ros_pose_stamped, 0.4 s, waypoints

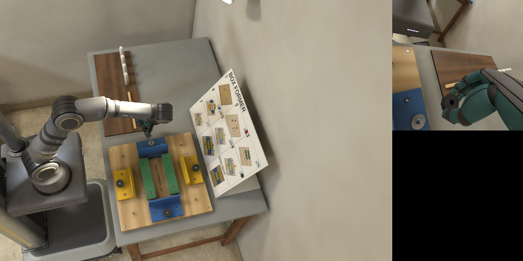R 446 100 101, 7 -10 -99, -54 83 -12, 23, tips 13 20 105, 20 56 106, 6 55 106. Base. Camera 354 -593 1375, 20 44 -88, 97 -24 9
pose: {position: {x: 0.4460, y: 0.0997, z: 0.1008}, orientation: {x: -0.282, y: 0.957, z: -0.058, w: 0.020}}
gripper: {position: 0.0230}
thumb: {thumb_x: 0.0132, thumb_y: 0.0200, thumb_z: 0.1046}
index: {index_x: 0.0202, index_y: 0.0561, index_z: 0.1056}
middle: {middle_x: 0.0056, middle_y: 0.0551, middle_z: 0.1056}
base: {forward: 0.0000, left: 0.0000, turn_left: 0.000}

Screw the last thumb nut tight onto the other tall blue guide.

pose: {position: {x: 0.4572, y: 0.0638, z: 0.0791}, orientation: {x: -0.473, y: 0.879, z: -0.053, w: 0.029}}
gripper: {position: 0.0079}
thumb: {thumb_x: 0.0132, thumb_y: 0.0256, thumb_z: 0.1036}
index: {index_x: 0.0195, index_y: 0.0516, index_z: 0.1046}
middle: {middle_x: 0.0056, middle_y: 0.0527, middle_z: 0.1046}
base: {forward: 0.0002, left: 0.0000, turn_left: 0.000}
